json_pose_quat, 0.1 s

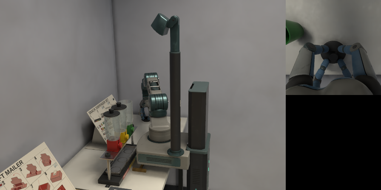R 330 -618 32, 1 1 -100, 73 -69 0, 47, tips 0 -33 157, 32 0 158, 0 33 157, -33 0 157. Base. Camera -306 1469 851, 29 -92 -28, -96 -29 -4
{"arm": {"position": [0.330, -0.618, 0.032], "rotation": [0.001, -0.918, -0.395, -0.004], "gripper": 0.047, "thumb": [0.000, -0.033, 0.157], "index": [0.032, 0.000, 0.158], "middle": [0.000, 0.033, 0.157], "ring": [-0.033, 0.000, 0.157]}, "base": [0.000, 0.000, 0.000]}

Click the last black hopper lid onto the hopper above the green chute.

{"arm": {"rotation": [0.001, -0.918, -0.396, -0.004], "gripper": 0.045, "thumb": [0.000, -0.031, 0.157], "index": [0.029, 0.000, 0.158], "middle": [0.000, 0.031, 0.157], "ring": [-0.031, 0.000, 0.158]}}
